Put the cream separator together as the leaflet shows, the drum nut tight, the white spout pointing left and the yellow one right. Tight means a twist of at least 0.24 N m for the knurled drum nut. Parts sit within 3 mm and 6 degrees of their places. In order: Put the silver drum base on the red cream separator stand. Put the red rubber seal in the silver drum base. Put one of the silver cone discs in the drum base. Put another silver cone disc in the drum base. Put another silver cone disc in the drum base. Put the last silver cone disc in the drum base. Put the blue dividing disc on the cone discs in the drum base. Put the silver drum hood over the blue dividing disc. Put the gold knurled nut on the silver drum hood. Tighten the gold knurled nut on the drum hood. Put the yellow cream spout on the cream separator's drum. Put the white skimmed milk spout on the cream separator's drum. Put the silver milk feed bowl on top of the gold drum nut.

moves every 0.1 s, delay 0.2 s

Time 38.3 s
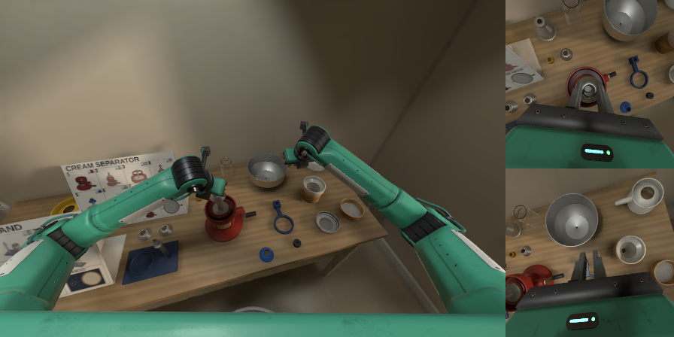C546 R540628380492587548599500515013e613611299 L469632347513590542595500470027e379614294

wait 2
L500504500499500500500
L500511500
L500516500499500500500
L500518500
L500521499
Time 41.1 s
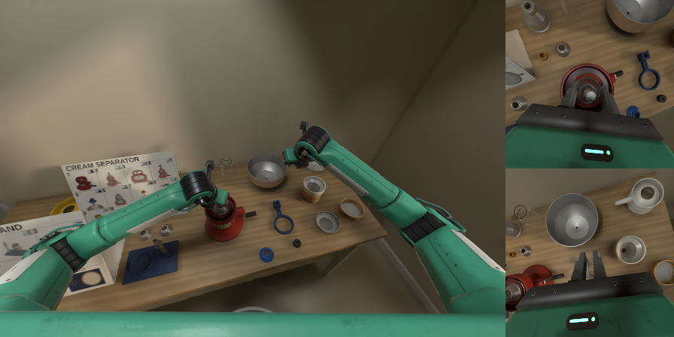C546 R540628380492587548599500515013e613611299 L469647350513590541596500470042e380618290

L500499536500508500500
L495505540501511500500
L488511539501513500500
L480517536501514500500
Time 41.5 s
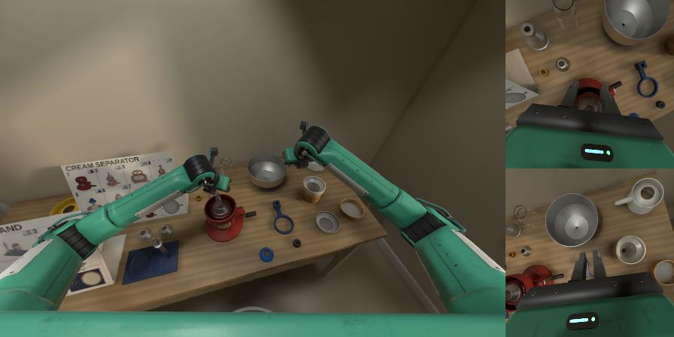C546 R540628380492587548599500515013e613611299 L469647365517591539592500460042e383615295

L473522531501514500500
L470527524501514500500
L470531517501514500500
L473534511501514500500
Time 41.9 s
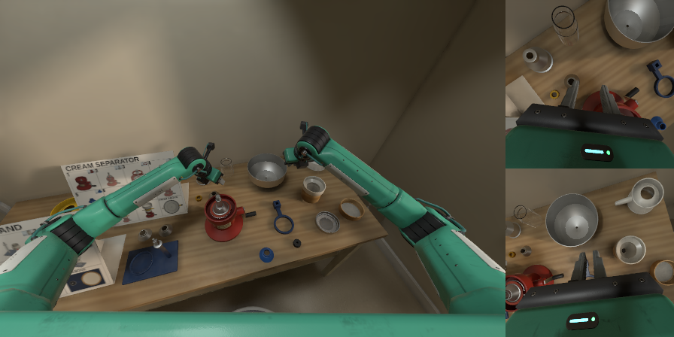C546 R540628380492587548599500515013e613611299 L460656379525590535582500442042e380612295

L479534506501512500500
L487533503501509500500
L494528500501506500500
L499522499500503500500
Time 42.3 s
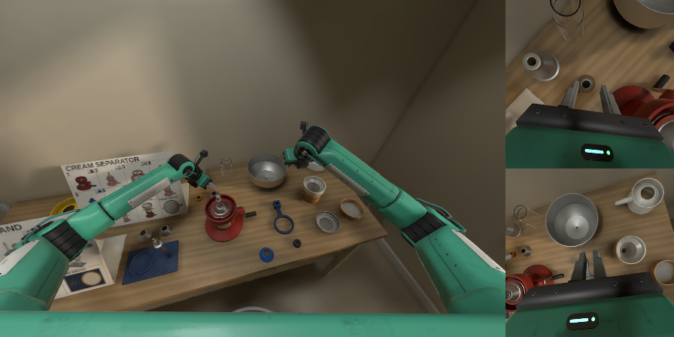C546 R541628380493587548599500515013e613611299 L451671383531590530570500428042e378613292

L500513500
L501505499
hold
hold
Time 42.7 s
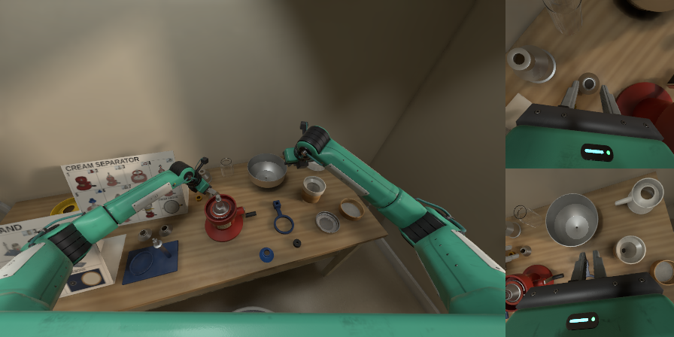C546 R540628380492587548599500515013e613611299 L450678383532590529568500427042e379615291

L500499499
hold
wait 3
L503506501
L506513503
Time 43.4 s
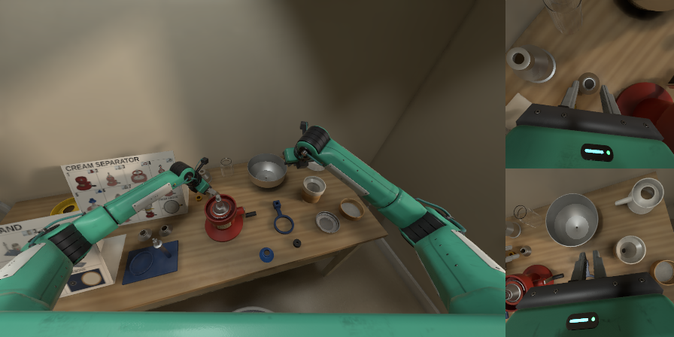C546 R540628380492587548599500515013e613611299 L450678383532590529568500427042e379615291

L507517503
L504516503
L502512501
L501508500
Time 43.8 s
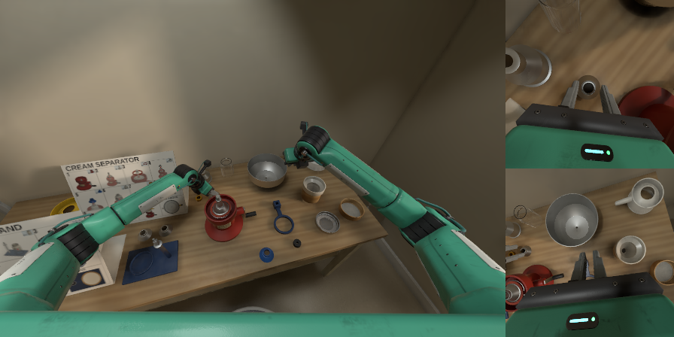C546 R540628380492587548599500515013e613611299 L453685384532590529568500427042e383618293

L500504499501500500500
L500500499
hold
hold
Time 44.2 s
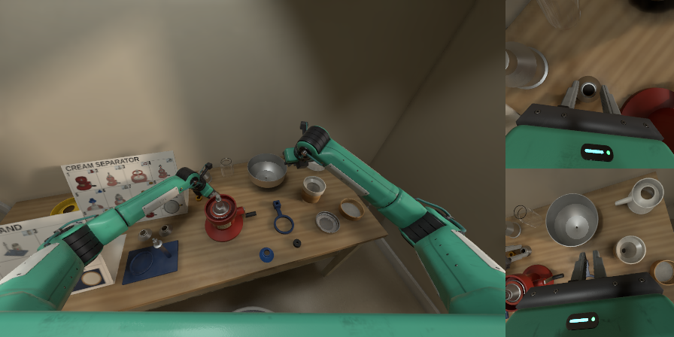C546 R540628380492587548599500515013e613611299 L453687385532590530568500426042e384619292

L500499499500500500474
hold
hold
hold
hold
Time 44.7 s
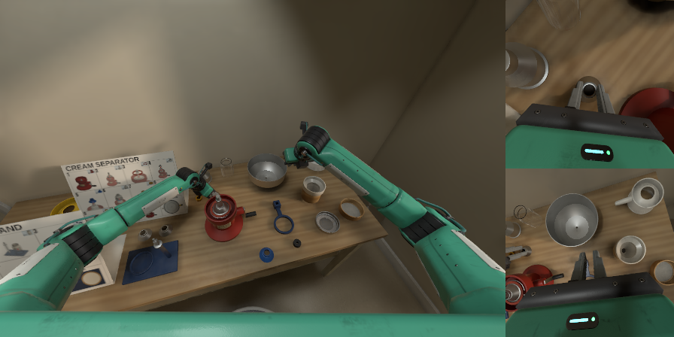C546 R540628380492587548599500515013e613611299 L453687385532590530568500427027e384619292

hold
L499490499
L499479499
L497469499
L496463496
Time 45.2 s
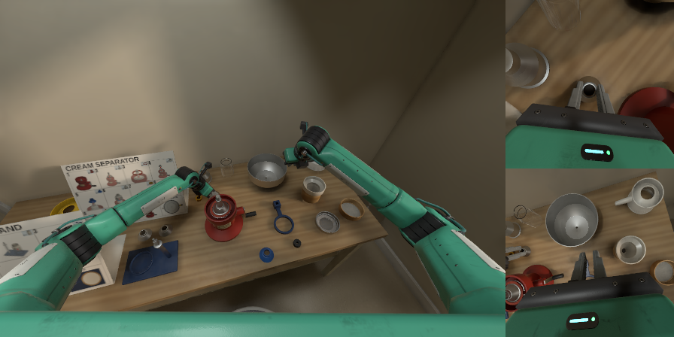C546 R540628380492587548599500515013e613611299 L452683385532590530568500427027e383617292

L497457492
L500453489
L503452486500498500500
L507453483500496500500
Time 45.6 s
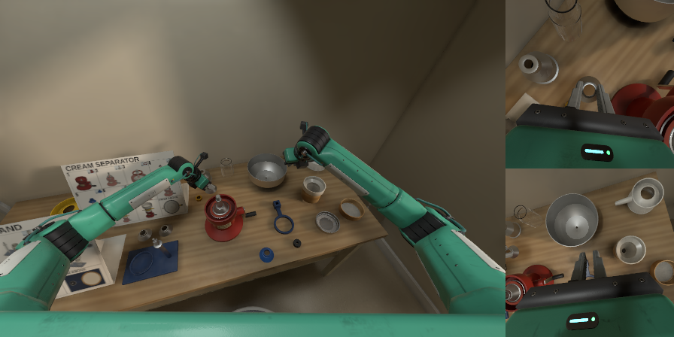C546 R540628380492587548599500515013e613611299 L451666382532590530568500427027e376611292

L509454480499494500500
L511456477499491499500
L514458475500490499500
L516461472500490500500
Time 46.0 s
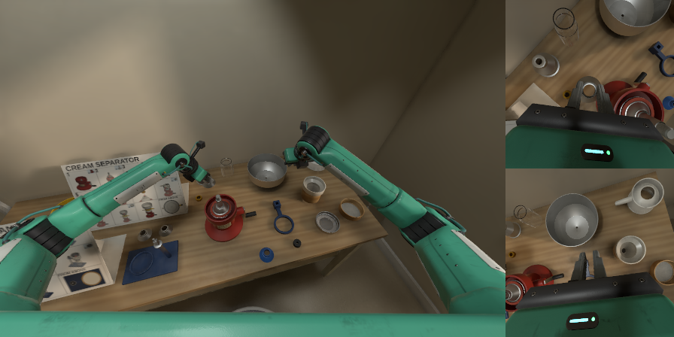C546 R540628380492587548599500515013e613611299 L454646374529590533575500434027e372606292

L517465468499490500500
L519469466499490500500
L519476465500491500500
L518485466500492500500
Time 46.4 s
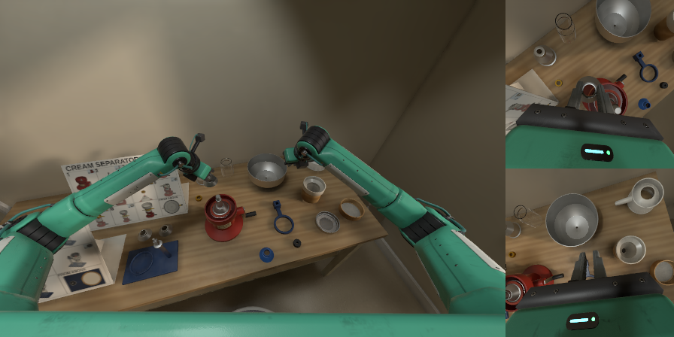C546 R540628380492587548599500515013e613611299 L461631361524590537584500446027e372604293

L516496470500494500500
L512505477500496500500
L508511485
L505514491
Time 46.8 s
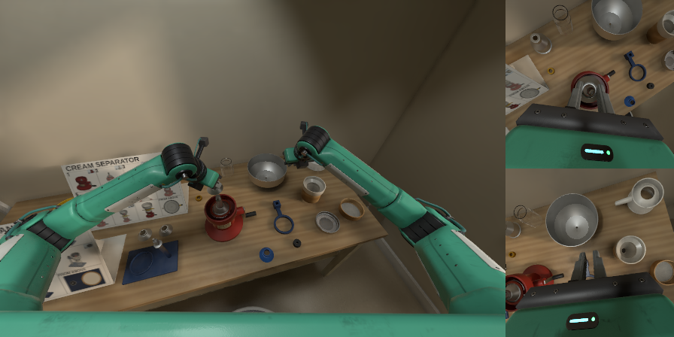C546 R540628380492587548599500515013e613611299 L468628349520590540589500454027e374607294

L502509495
hold
hold
hold
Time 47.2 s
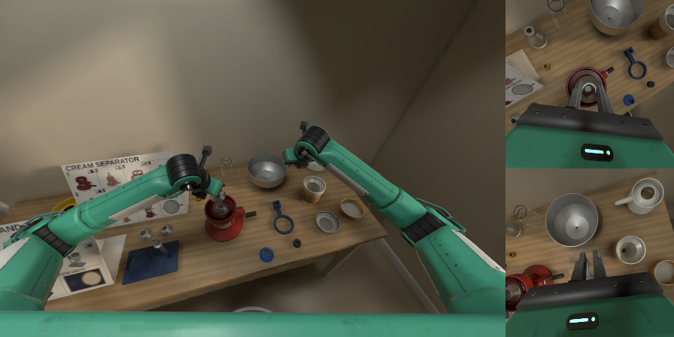C546 R540628380492587548599500515013e613611299 L469632347520590539589500454027e375609293

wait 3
L500505500499500500500
L500510501498500500500
L500515501
L500517500
L500520499
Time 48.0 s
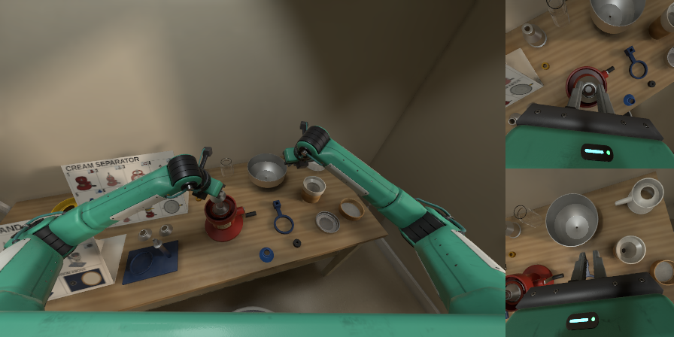C546 R540628380492587548599500515013e613611299 L469635347520590538589499454027e375610292

L500521499
L500520499
L500517499
L500515499
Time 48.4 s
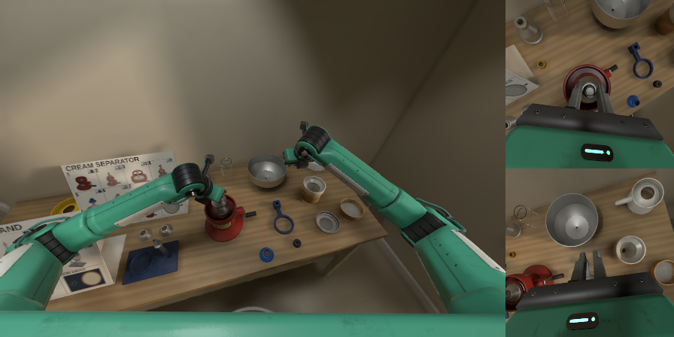C546 R540628380492587548599500515013e613611299 L469644348520590537589499454027e375613289

L500512499
L500508499
L500504500
L500502500
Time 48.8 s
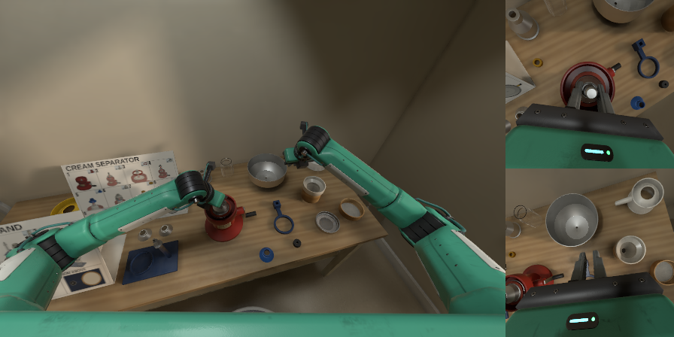C546 R540628380492587548599500515013e613611299 L469651347520590538589499454027e375615287

hold
hold
L500499499
hold
hold
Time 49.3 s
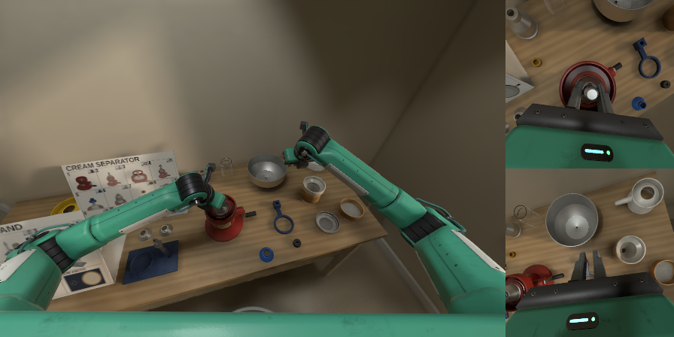C546 R540628380492587548599500515013e613611299 L469651348520590538589499454027e375615287

hold
L500499499500500500515
hold
hold
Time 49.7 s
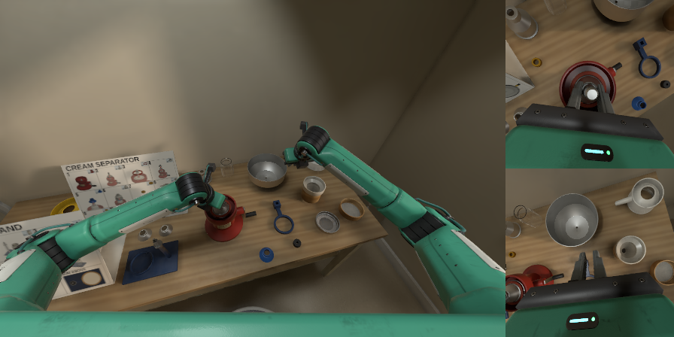C546 R540628380492587548599500515013e613611299 L469651347520590537589499454040e375615287

hold
L500496498
L499489496
L495484491
L489485482
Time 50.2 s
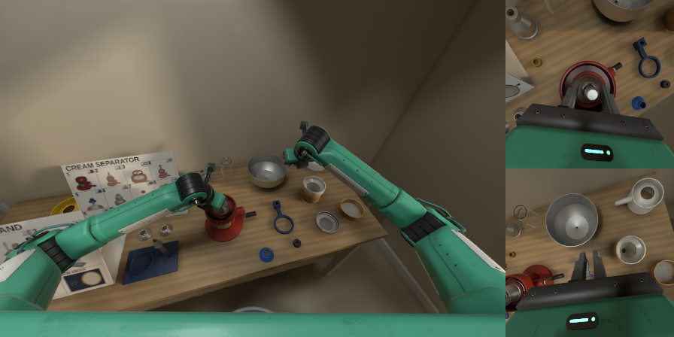C546 R540628380492587548599500515013e613611299 L469650347520591537589499454042e374615287

L481490474
L472496469
L463500470
L456506475
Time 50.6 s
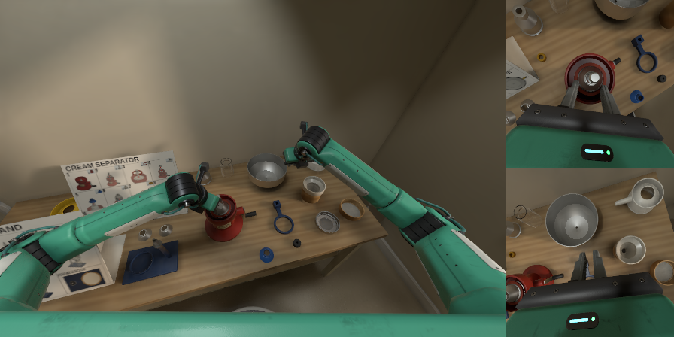C546 R540628380492587548599500515013e613611299 L462645339520590538589499454042e365610280

L452510484
L450514494
L450516502
L451518509501500500500
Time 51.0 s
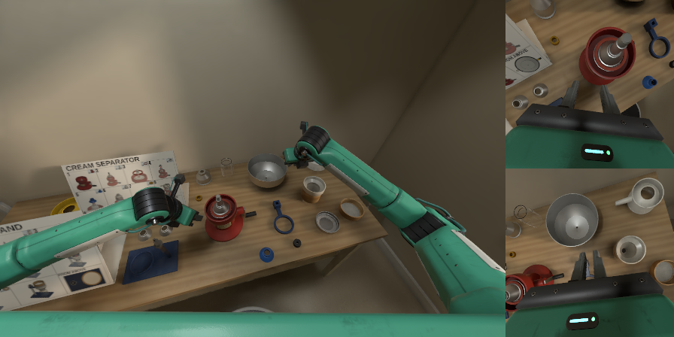C546 R541628380492587548599500515013e613611299 L443648331520590538589499454042e350598262

L452519512
L453521514
L456522513e493484490
L461525509e496489494
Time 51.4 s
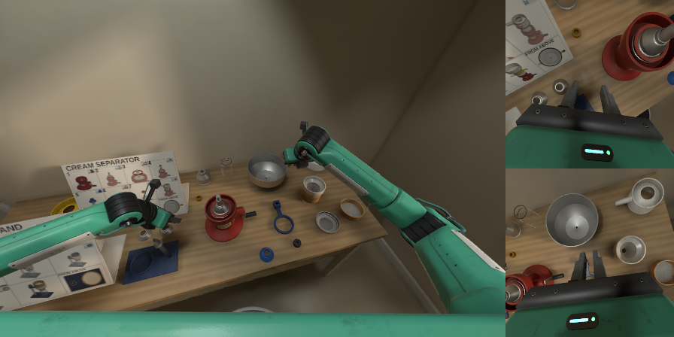C546 R541628380492587548599500515013e613611299 L422657335521590538589499454042e343586252

L468527504
L478530498501500501500
L487529496
L495525496
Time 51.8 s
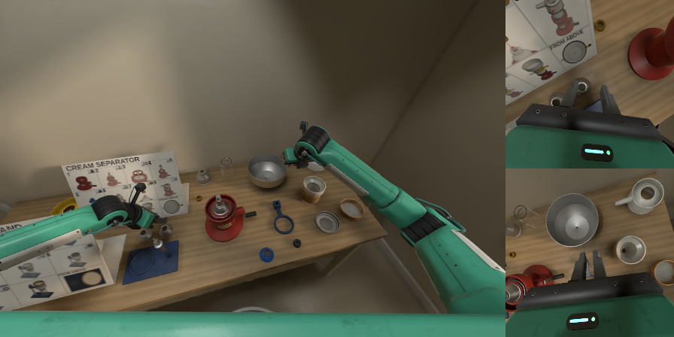C546 R541628380493587548599500515013e613611299 L406669338521590538589499454042e342584249

L499517497
L500508498
hold
hold
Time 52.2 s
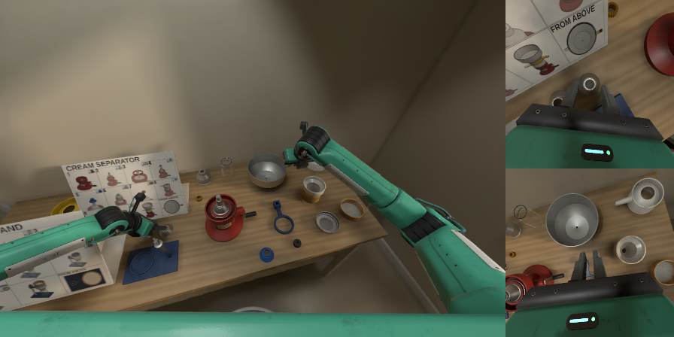C546 R541628380493587548599500515013e613611299 L403678337520590539589500454042e343587249

hold
hold
hold
L502498500
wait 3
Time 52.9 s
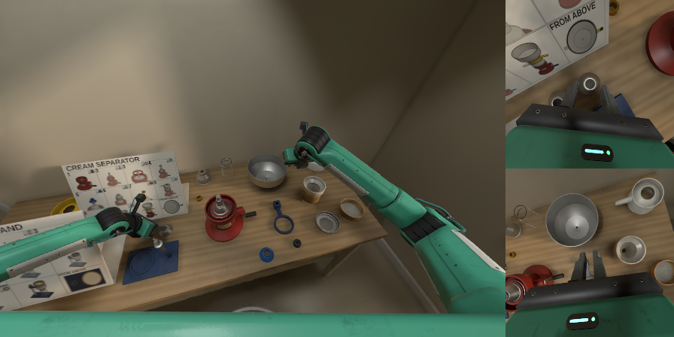C546 R541628380493587548599500515013e613611299 L404678337520590539589500454042e343587249

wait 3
L503506502
L505513504
L505516504
L504515503
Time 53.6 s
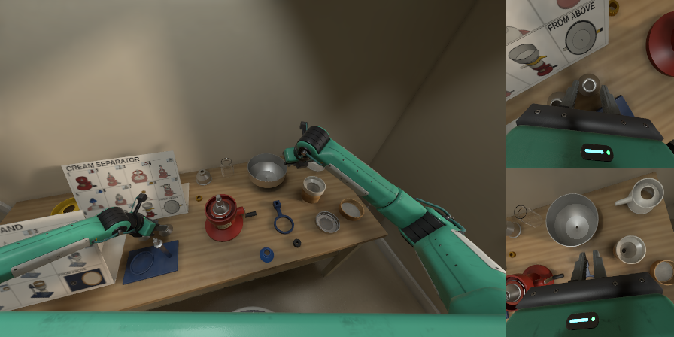C546 R541628380493587548599500515013e613611299 L404681339520590539589500454042e344590250

L502512501
L501508500
L500503499
hold
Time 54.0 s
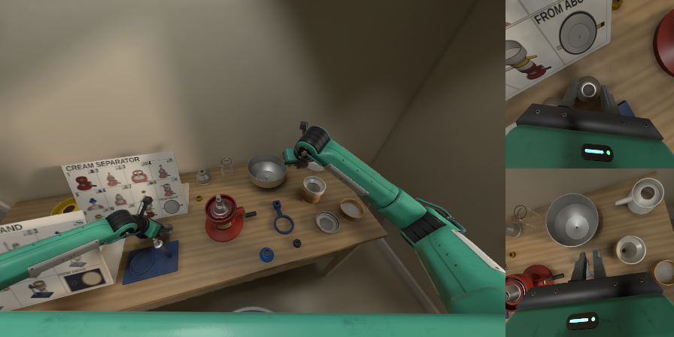C546 R541628380493587548599500515013e613611299 L405687340520590539589500454042e346594252

hold
L501499499500500500474
hold
hold
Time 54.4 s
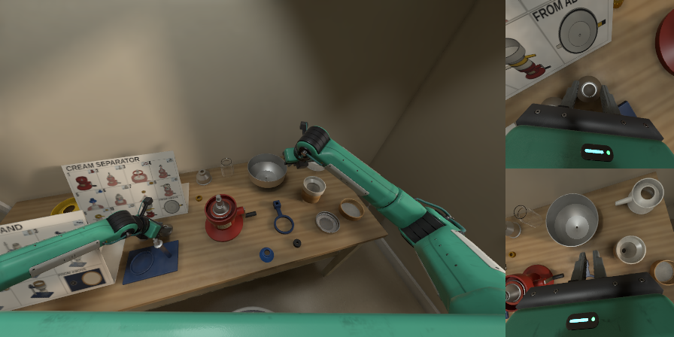C546 R541628380493587548599500515013e613611299 L405687340520590539589500454032e346594252

hold
L501499499
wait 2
L501489499
L503477500
L509467502500499500500
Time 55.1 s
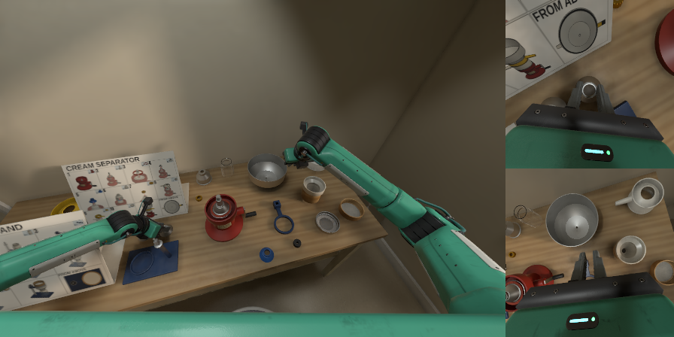C546 R541628380493587548599500515013e613611299 L405687339520590539589500454027e345593251

L517463504500498500500
L525459506500498500500
L531457506500497500500e503501514
L535457505500497500500
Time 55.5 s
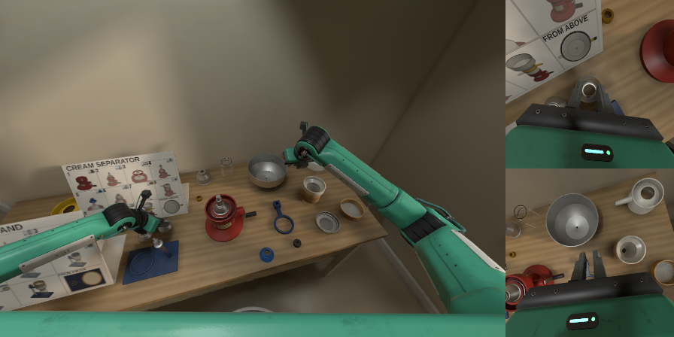C546 R541628380493587548599500515013e613611299 L410673341519590539590500456027e344590253

L536458505500497500500
L536458504500497500500
L537458503500496500500
L538459501500496500500
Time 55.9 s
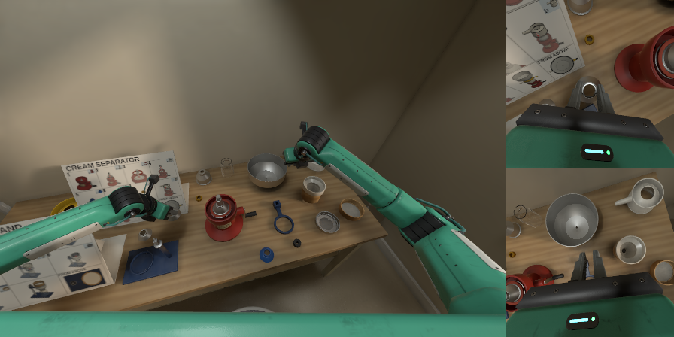C546 R541628380493587548599500515013e613611299 L425655344518590540592500460027e347593261

L539460501500497500500
L541462501500497500500
L542466501500497500500
L544473502500497500500e534513544
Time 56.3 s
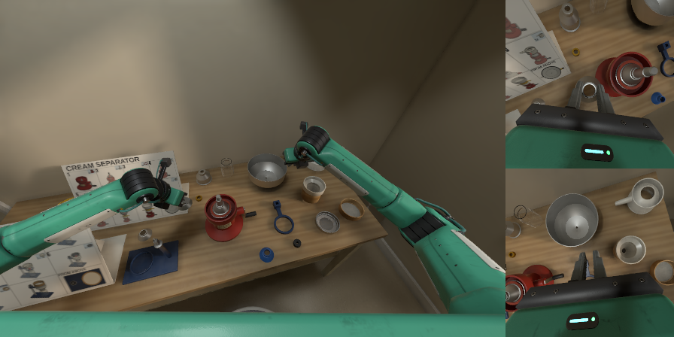C546 R541628380493587548599500515013e613611299 L441637345515590541594500465027e356600275

L544481502500497500500e537512543
L541493503500497500500e536513535
L535504504
L525510503
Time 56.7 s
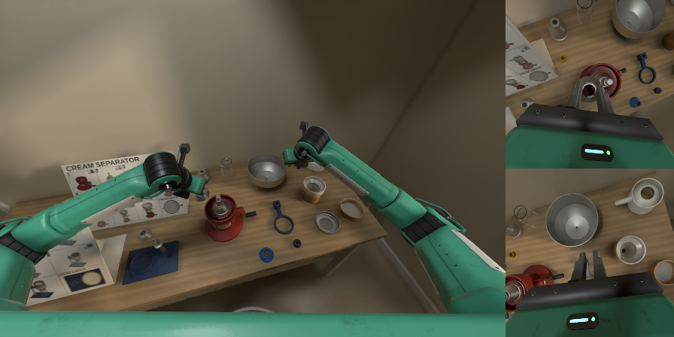C546 R540628380493587548599500515013e613611299 L459627346513590542595500469027e371605292

L514513502
L506509500
hold
hold
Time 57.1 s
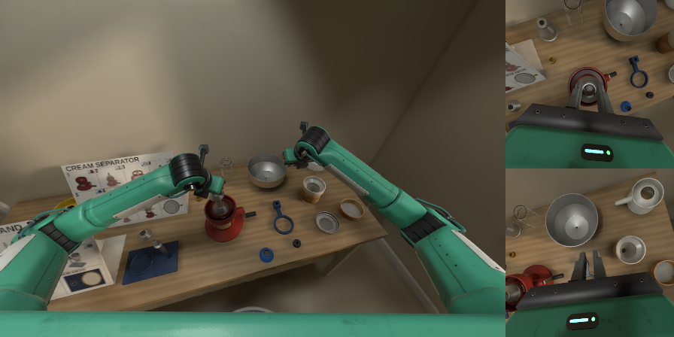C546 R540628380492587548599500515013e613611299 L468632347513590541595500470027e378610295

hold
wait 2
L499500499
hold
hold
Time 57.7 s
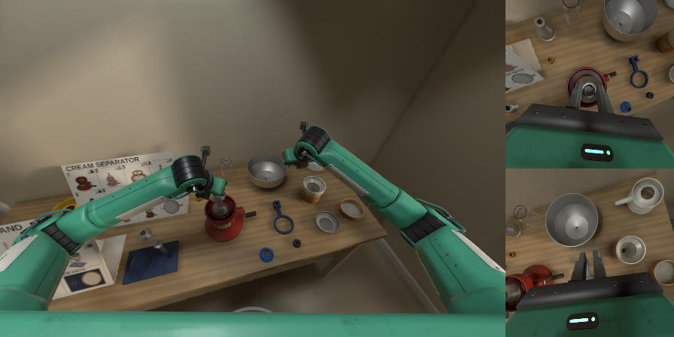C546 R540628380492587548599500515013e613611299 L468633347513590542595500470027e377610295

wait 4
L500505499499500500500
L501511499
L501517499499500500500
L500520499
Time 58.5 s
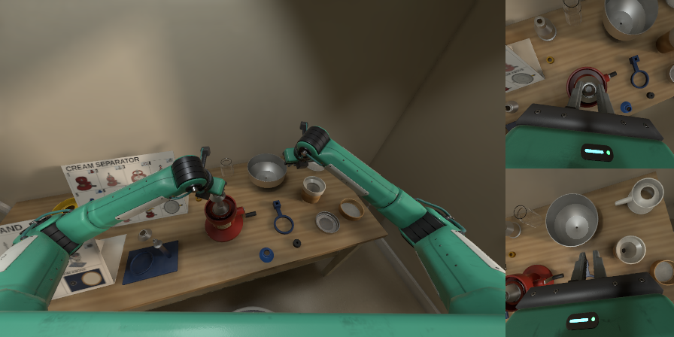C546 R540628380492587548599500515013e613611299 L468634347513590541595500470027e377610294

L500522499
L500520499
L500517499
L500514499
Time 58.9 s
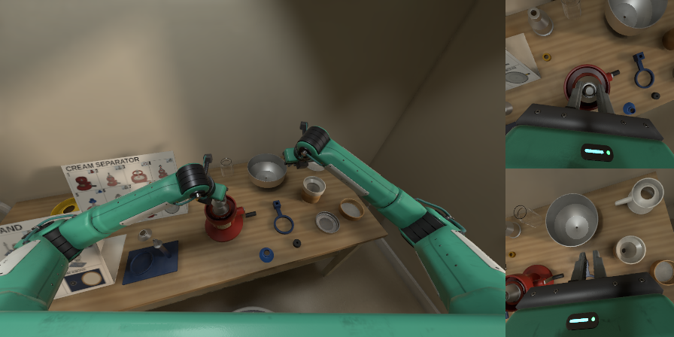C546 R540628380492587548599500515013e613611299 L468643347513591540595500470027e377614291

L500510499
L500506499
L500502499
L500500499
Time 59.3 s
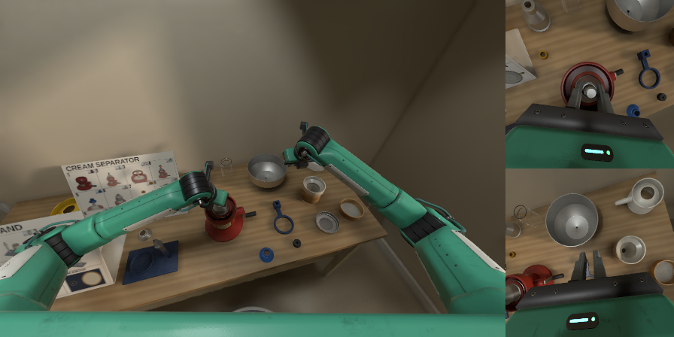C546 R540628380492587548599500515013e613611299 L468649347513591540595500470027e377615290

hold
hold
L500500499500500500515
hold
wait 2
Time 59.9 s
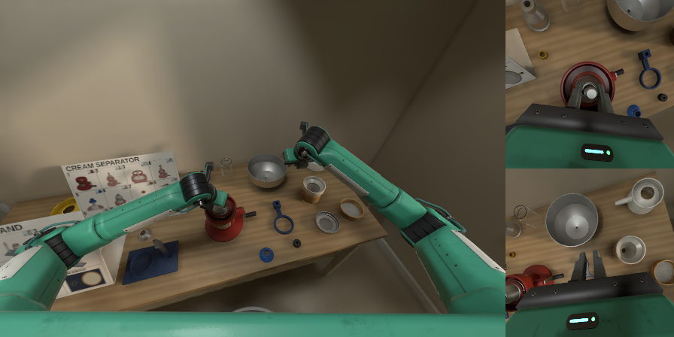C546 R540628380492587548599500515013e613611299 L468649347513591540595500470027e377615290

hold
hold
L500493500500499500500
L501483501500498500500
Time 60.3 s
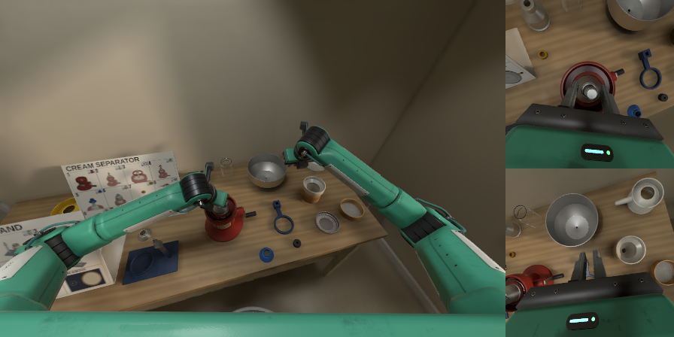C546 R540628380492587548599500515013e613611299 L468650347513591540595500470042e377615289

L500474506500496500500
L497470512500493500500
L491471513501492500500
L483477509501492500500
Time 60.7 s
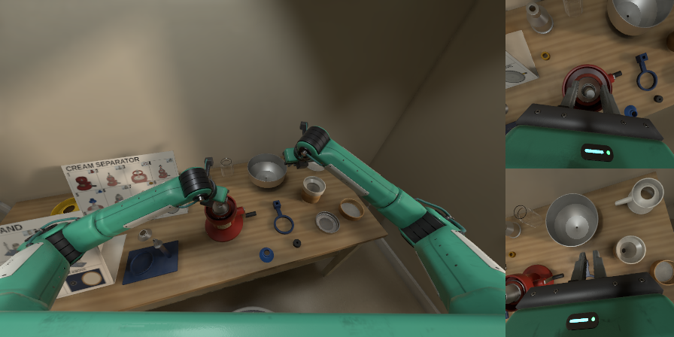C546 R540628380492587548599500515013e613611299 L468642350511591541597500474042e379613294

L473484503500492500500
L463493496500491500500
L456502491501489500500
L452510487501487500500
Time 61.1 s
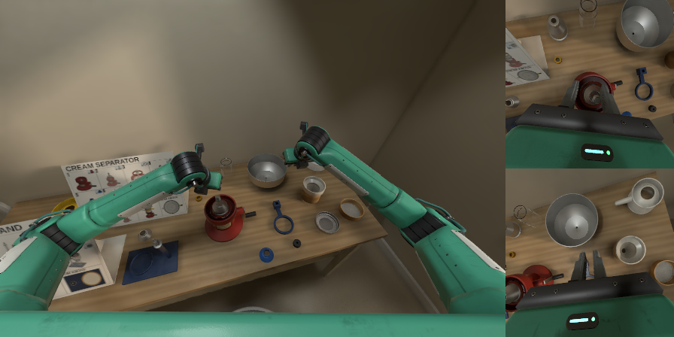C546 R540628380492587548599500515013e613611299 L459633353506590542599500487042e373609291

L449516484500487500500
L450520483500487500500
L451522483501486500500
L452524484501486500500e474483464
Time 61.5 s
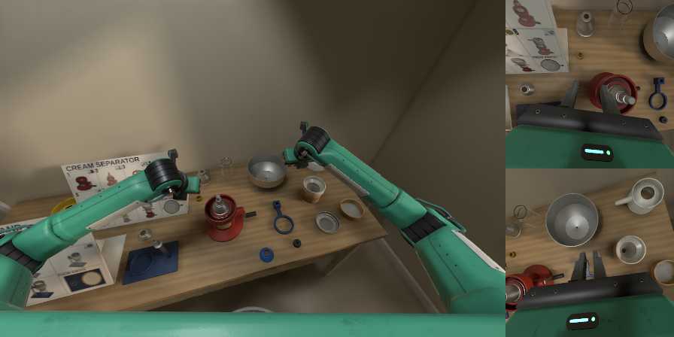C546 R540628380492587548599500515013e613611299 L438639348498590543600500505042e359605275

L453526484500487501500
L454528484500487501500
L455529485501487500500
L456531485501486500500
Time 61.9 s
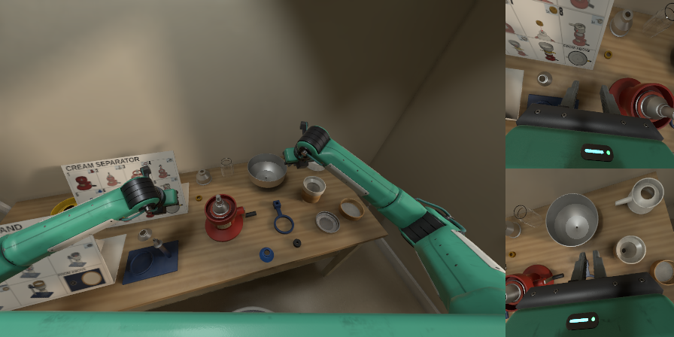C546 R541628380492587548599500515013e613611299 L418649341489590543597500525042e349597260

L457532486500486500500
L458532487500487501500
L461531489500489501500
L468529490501492500500
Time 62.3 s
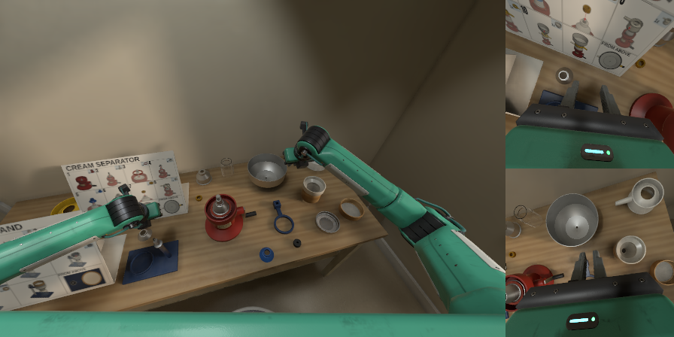C546 R541628380492587548599500515013e613611299 L398664336480590540589500545042e344591250

L476524492501495500500
L484520495
L491513497
hold
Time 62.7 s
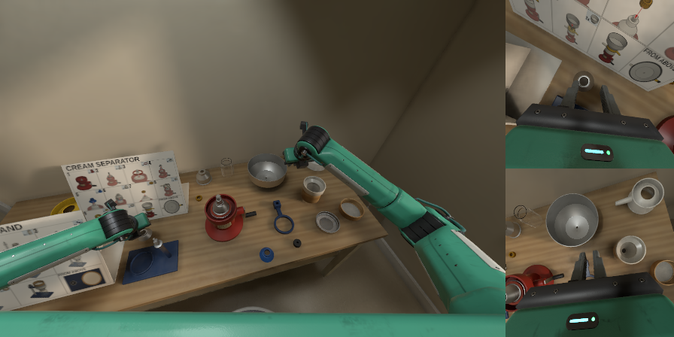C546 R541628380493587548599500515013e613611299 L385676332476589539584499554042e343590246

hold
hold
hold
hold
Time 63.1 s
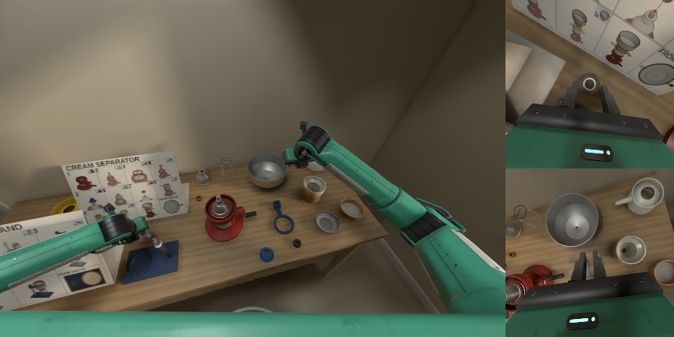C546 R541628380493587548599500515013e613611299 L384678332476589539584500554042e343590246

L502499500
hold
hold
L501498499
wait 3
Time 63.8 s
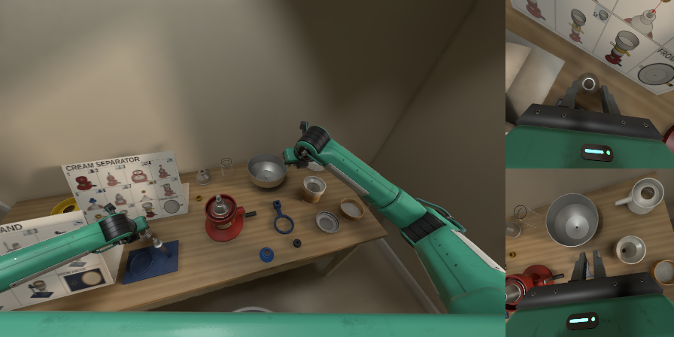C546 R541628380493587548599500515013e613611299 L384678332476589539584500554042e343590246

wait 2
L499506502
L497513505
L497516506500499500500
L498514504e505510506
L499511502
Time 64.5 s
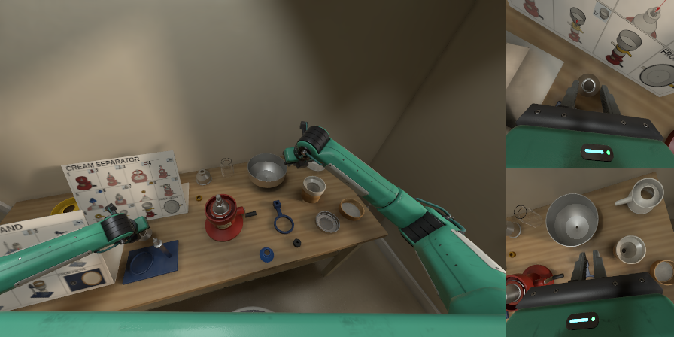C546 R541628380493587548599500515013e613611299 L383682334476589538584500554042e345594247

L499507500
L501504498
hold
hold
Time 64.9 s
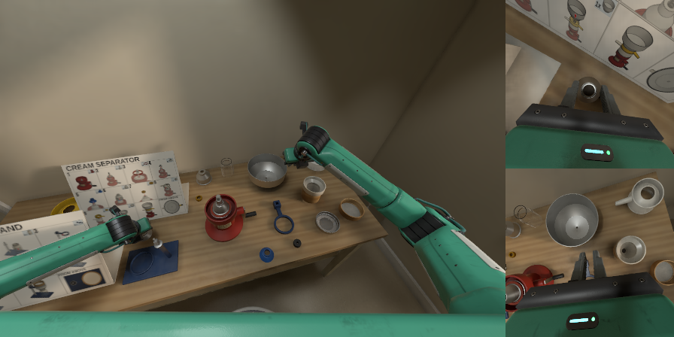C546 R541628380493587548599500515013e613611299 L382687335476589538584500554042e345596247

L501499499500500500474
hold
hold
hold
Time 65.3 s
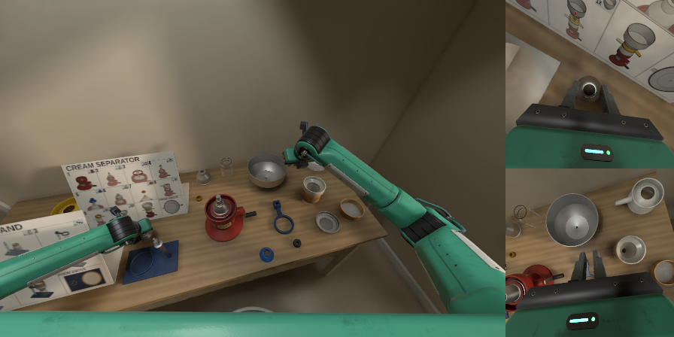C546 R541628380493587548599500515013e613611299 L383687335476589538584499554028e345596248

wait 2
L501490500
L503479500
L510471501
L518467501
